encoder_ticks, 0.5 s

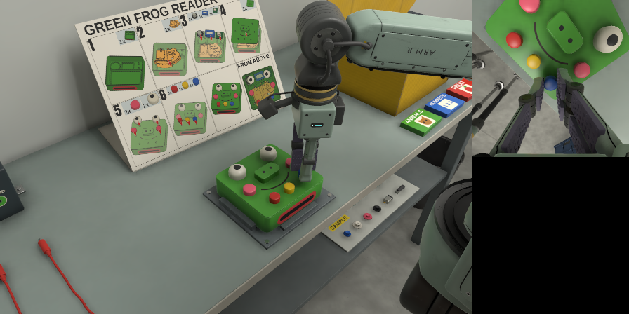R joints 80 105 -67 131 -63 97 -1, 546 -56 85, 0 0 -100, 84 -54 0, 17. Torso joints 546. Camera 162 342 555, 64 -42 -64, -56 -83 -1
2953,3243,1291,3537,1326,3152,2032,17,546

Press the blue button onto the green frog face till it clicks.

2952,3237,1280,3542,1315,3145,2034,8,546
